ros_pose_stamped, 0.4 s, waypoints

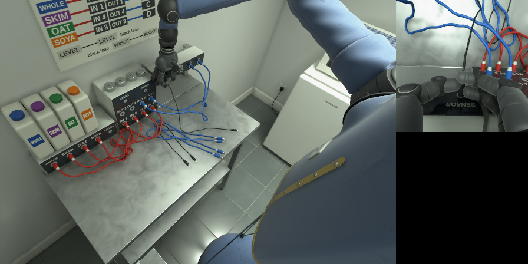R 831 -271 175, 5 0 -100, 16 99 1, 0, tips 0 -13 159, 15 0 157, -15 12 161. Base. Camera 244 391 898, 31 -55 -77, -80 -59 10
pose: {position: {x: 0.8315, y: -0.2713, z: 0.1751}, orientation: {x: 0.081, y: 0.996, z: 0.003, w: 0.025}}
gripper: {position: 0.0000}
thumb: {thumb_x: 0.0000, thumb_y: -0.0134, thumb_z: 0.1592}
index: {index_x: 0.0152, index_y: -0.0004, index_z: 0.1566}
middle: {middle_x: -0.0152, middle_y: 0.0124, middle_z: 0.1615}
base: {forward: 0.0000, left: 0.0000, turn_left: 0.000}

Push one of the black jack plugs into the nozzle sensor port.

pose: {position: {x: 0.8315, y: -0.2713, z: 0.1751}, orientation: {x: 0.087, y: 0.996, z: 0.000, w: 0.023}}
gripper: {position: 0.0264}
thumb: {thumb_x: 0.0000, thumb_y: -0.0243, thumb_z: 0.1590}
index: {index_x: 0.0152, index_y: 0.0260, index_z: 0.1605}
middle: {middle_x: -0.0152, middle_y: 0.0220, middle_z: 0.1599}
base: {forward: -0.0002, left: 0.0000, turn_left: -0.001}
